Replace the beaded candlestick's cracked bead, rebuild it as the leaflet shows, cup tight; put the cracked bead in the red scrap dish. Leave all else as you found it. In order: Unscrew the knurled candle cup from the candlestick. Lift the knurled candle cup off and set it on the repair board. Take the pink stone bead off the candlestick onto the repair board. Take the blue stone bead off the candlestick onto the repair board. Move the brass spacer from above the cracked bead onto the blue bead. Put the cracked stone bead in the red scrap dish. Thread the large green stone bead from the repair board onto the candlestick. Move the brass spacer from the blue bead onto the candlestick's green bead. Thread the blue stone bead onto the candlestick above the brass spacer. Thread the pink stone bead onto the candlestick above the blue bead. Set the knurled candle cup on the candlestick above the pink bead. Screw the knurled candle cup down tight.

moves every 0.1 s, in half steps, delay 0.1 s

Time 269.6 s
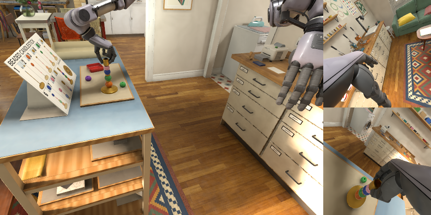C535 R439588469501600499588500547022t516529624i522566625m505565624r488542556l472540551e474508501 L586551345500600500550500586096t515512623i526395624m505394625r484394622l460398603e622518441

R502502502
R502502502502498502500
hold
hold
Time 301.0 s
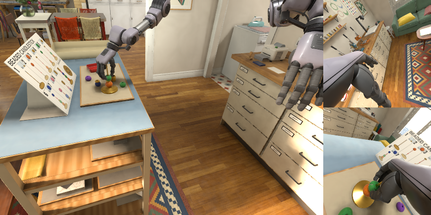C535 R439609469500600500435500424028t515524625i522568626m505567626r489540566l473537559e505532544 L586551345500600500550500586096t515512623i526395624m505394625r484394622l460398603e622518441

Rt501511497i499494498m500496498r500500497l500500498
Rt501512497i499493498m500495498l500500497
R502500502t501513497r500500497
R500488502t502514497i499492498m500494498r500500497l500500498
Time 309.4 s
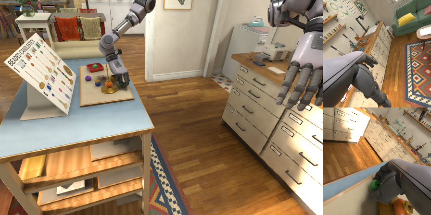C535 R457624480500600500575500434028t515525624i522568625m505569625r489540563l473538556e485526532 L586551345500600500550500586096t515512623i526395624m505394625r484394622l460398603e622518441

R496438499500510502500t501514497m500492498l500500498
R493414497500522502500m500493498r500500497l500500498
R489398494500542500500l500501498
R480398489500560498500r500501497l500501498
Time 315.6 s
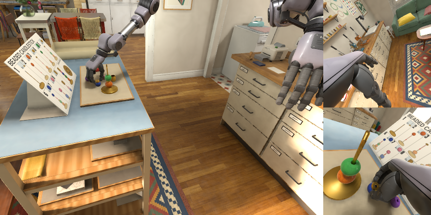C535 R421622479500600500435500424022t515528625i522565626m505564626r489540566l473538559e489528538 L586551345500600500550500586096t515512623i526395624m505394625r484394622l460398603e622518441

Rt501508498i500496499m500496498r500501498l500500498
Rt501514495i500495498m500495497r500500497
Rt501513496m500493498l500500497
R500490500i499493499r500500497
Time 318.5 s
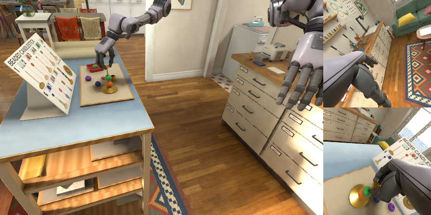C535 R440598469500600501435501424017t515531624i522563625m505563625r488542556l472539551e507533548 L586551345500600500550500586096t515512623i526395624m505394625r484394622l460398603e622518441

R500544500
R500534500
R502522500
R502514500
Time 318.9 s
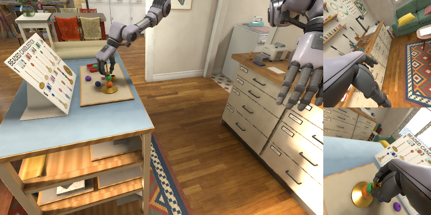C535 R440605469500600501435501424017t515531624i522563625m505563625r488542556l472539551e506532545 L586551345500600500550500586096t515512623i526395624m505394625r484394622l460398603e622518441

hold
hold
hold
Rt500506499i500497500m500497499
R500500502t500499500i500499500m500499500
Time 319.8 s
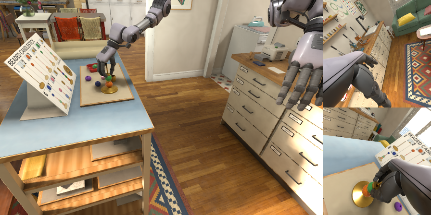C535 R440605469500600501435501424021t515529624i522565625m505565625r488542556l472539551e506533546 L586551345500600500550500586096t515512623i526395624m505394625r484394622l460398603e622518441

R500448500t500495500i500505500m500505500r500500501
R500432500t500491500i501510500m500511499r500499505l500499504
R496444501t500488500i501512500m500513499r500498506l500499505
R490474503t500488500i501512500m500512500r500498506l500500506
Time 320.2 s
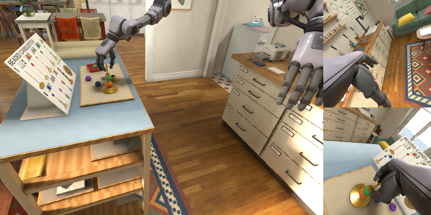C535 R440594469500600500435500424035t515523624i523572625m505572625r488541559l473539553e507532549 L586551345500600500550500586096t515512623i526395624m505394625r484394622l460398603e622518441

R477514509r500499505l500499505
R466550517r500500504
R455574523l500499502
R449584526
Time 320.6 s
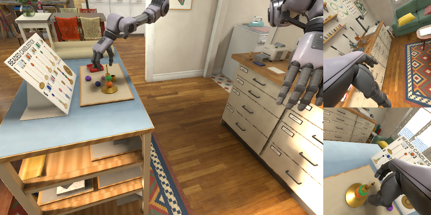C535 R436597471500600501435501424053t515513624i524581625m505582625r489540564l473538558e503532549 L586551345500600500550500586096t515512623i526395624m505394625r484394622l460398603e622518441

R447578526r500500501
R449572526
R459548520
R472528514
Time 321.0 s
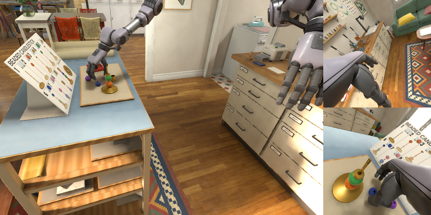C535 R423616478500600501435501424054t515512624i524581625m505582625r489540566l473537559e491529543 L586551345500600500550500586096t515512623i526395624m505394625r484394622l460398603e622518441

R485512508
hold
hold
hold
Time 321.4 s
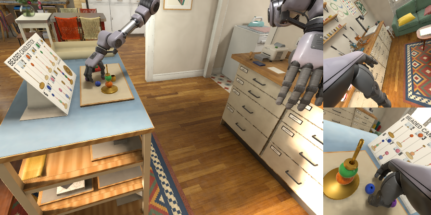C535 R420618479500600501435500424054t515512624i524581625m505582625r489540566l473537559e490529542 L586551345500600500550500586096t515512623i526395624m505394625r484394622l460398603e622518441

hold
hold
R502508498t500504500i500496500m500497500
R502516498t500508500i499493500m500493500
R502528498498500500500t500511500i499490500m500490500
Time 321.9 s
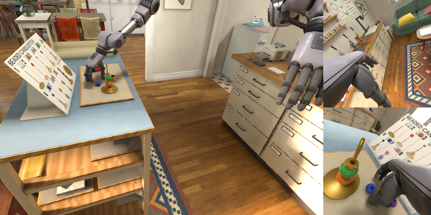C535 R421620479500600501435501424048t515515624i523578625m505579625r489540566l473537559e490529540 L586551345500600500550500586096t515512623i526395624m505394625r484394622l460398603e622518441

R500534500t500511500i499489500m500489500
R500528500t500510500i499489500m500489500
R500518500t500507500i500495500m500495500
R500508500t500497500m500498500
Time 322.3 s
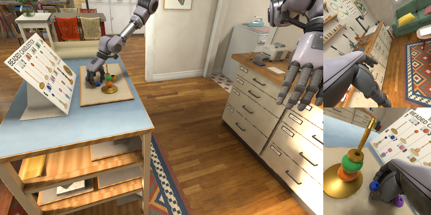C535 R421625479500600500435500424027t515525624i522567626m505566625r489540566l473537559e487527534 L586551345500600500550500586096t515512623i526395624m505394625r484394622l460398603e622518441

Rt501503499i500498499m500499499r500500499
Rt501509498i500495499m500496499r500500497l500500498
R502502502t501514497i500494499m500495498
Ri500494498r500500497l500500497
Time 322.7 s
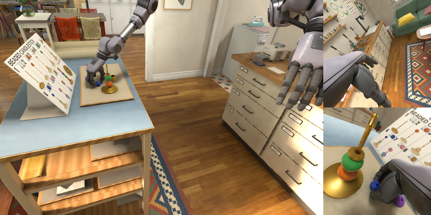C535 R421626479500600500435500424026t515526624i522567625m505566625r489540564l473537558e487527534 L586551345500600500550500586096t515512623i526395624m505394625r484394622l460398603e622518441

R502502500t502514497i499491498m500493498r500500497
R502494500t502513497l500500498
R502480500t502512497i499492498m500494498r500500497l500500498
R502456500t501511497i499493498m500496498r500501497l500500498
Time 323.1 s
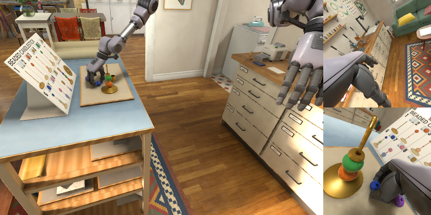C535 R421624479500600500435500424025t515526624i522566625m505565625r489540561l473537555e489528536 L586551345500600500550500586096t515512623i526395624m505394625r484394622l460398603e622518441

R502428498t501509498i500494499m500496499l500501498
R509408495t501510498r500501497l500501498
R517400489t501512497i499493498r500501498l500501498
R528400486t502513497i499492498m500495498l500501498
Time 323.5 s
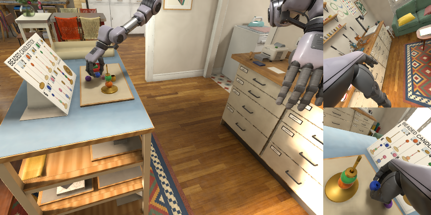C535 R423606477499600500435500424025t515526624i522566626m505565625r488541557l473538553e493530549 L586551345500600500550500586096t515512623i526395624m505394625r484394622l460398603e622517441

R537404480t502514497m500494498r500501499
R547418475r500501499l500501499
R556436469r500501499l500501499
R554460472
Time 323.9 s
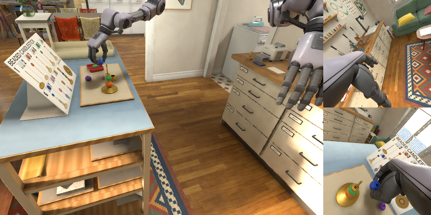C535 R433587472499600500435499424025t515526624i522567626m505565625r488543556l472540551e501531553 L586551345500600500550500586096t515512623i526395624m505394625r484394622l460398603e622518441

R541490478
R522504487t501511497i499493498m500495498
Rt501509498i500494498m500496498
R502502498
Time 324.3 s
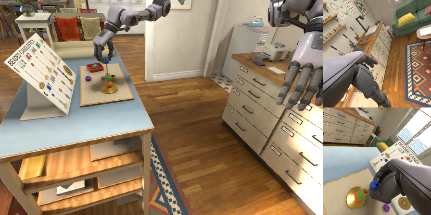C535 R439586469500600500435500424025t515526624i522566626m505565625r488543556l472540551e506532551 L586551345500600500550500586096t515512623i526395624m505394625r484394622l460398603e622518441

R500500500m500497499
hold
R500504500
R500512500
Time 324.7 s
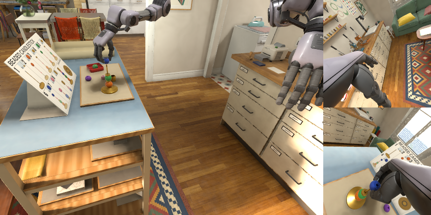C535 R439587469500600500435500424025t515525624i522567625m505565625r488543556l472540551e506532550 L586551345500600500550500586096t515512623i526395624m505394625r484394622l460398603e622518441

R500516500
R500518500
R500526500
R500538500
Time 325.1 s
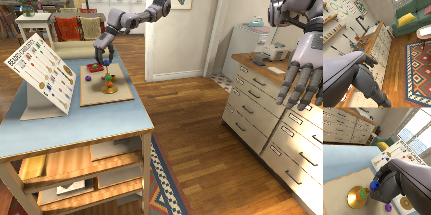C535 R439591469500600500435500424025t515525624i522567625m505565625r488543556l472540551e506532550 L586551345500600500550500586096t515512623i526395624m505394625r484394622l460398603e622518441

R500544500
R500542500
R500534500
R500520500
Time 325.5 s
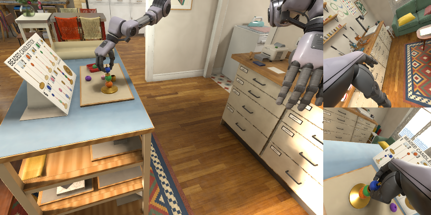C535 R439600469500600500435500424025t515525624i522567625m505565625r488543556l472540551e506532547 L586551345500600500550500586096t515512623i526395624m505394625r484394622l460398603e622518441

R500510500
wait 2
Rt501509498i500495499
R500500500t500503500i500498500m500499500
Rt500499500i500501500m500501500
R500496500
R500484500t500499500i500501500m500501500
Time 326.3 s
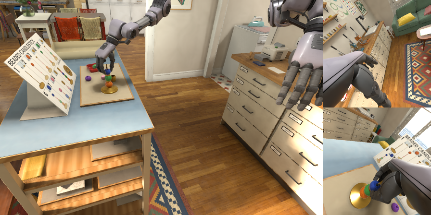C535 R439601469500600500435500424027t515524624i522567625m505566625r488543556l472540551e506532547 L586551345500600500550500586096t515512623i526395624m505394625r484394622l460398603e622518441

R500468500t500499500i500501500m500501500
R500452500t500497500i500503500m500504500r500499502l500499501
R499450504t500494500i501507500m500509500r500499505l500499504
R490478518t500491500i501510500m500511500r500497506
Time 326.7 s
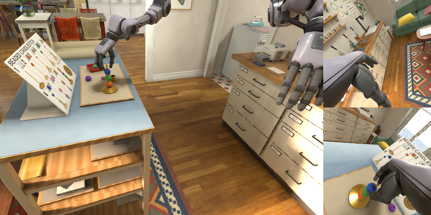C535 R439593469500600500435499424032t515522624i522570625m505569625r488542557l472539551e506532550 L586551345500600500550500586096t515512623i526395624m505394625r484394622l460398603e622518441

R481512535m500509500r500498506l500499505
R470544555r500499505l500499505
R464564568i500502500r500500504
R461570575l500499503
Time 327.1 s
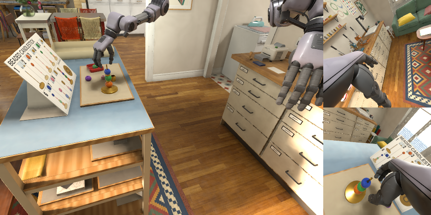C535 R434598478500600500435500424049t515514624i523579625m505579625r489540564l473538557e501531557 L586551345500600500550500586096t515512623i526395624m505394625r484394622l460398603e622518441

R459572579
R461566575500502500500
R462560570
R471542553
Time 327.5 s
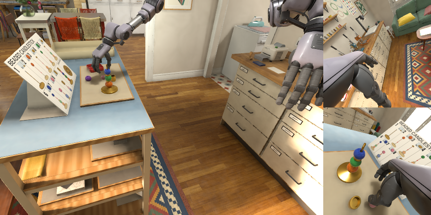C535 R426613495500600500435500424050t515514624i523579625m505579625r489540566l473537559e494528563 L586551345500600500550500586096t515512623i526395624m505394625r484394622l460398603e622518441

R481526535
R492512515
hold
R500500500
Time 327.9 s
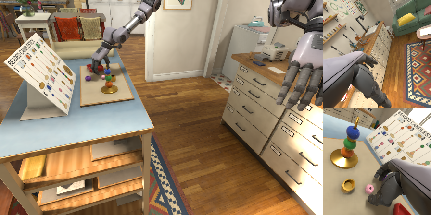C535 R422618501500600500434500424050t515514624i523579625m505579625r489540566l473537559e492528563 L586551345500600500550500586096t515512623i526395624m505394625r484394622l460398603e622518441

hold
R500502500t500502500i500498500m500498500
R502508498t500506500i500495500m500495500
R504518497t500509500i499492500m500491500
R504530497500498500500t500511500i499490500m500489500
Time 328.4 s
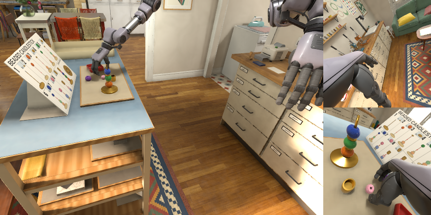C535 R422620501500600500434500424041t515519624i523575625m505574625r489540566l473537559e492528561 L586551345500600500550500586096t515512623i526395624m505394625r484394622l460398603e622518441

R502536498t500511500i499489500m500489500
R500530498t500510500i499495500m500495500
R500520500t500503500i499495500m500495500
R500510502t501501499i500498499m500499499
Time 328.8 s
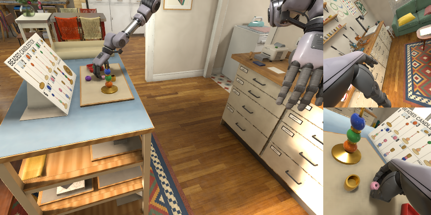C535 R423626501500600500435500424023t514528625i522567626m505565626r489540566l473537559e491529556 L586551345500600500550500586096t515512623i526395624m505394625r484394622l460398603e622518441

Rt501506497i500494498m500496498r500500499l500501498
Rt502513496i499493498m500495498r500500497l500500497
Rt502514496m500495498
Ri499493498r500500497l500500498
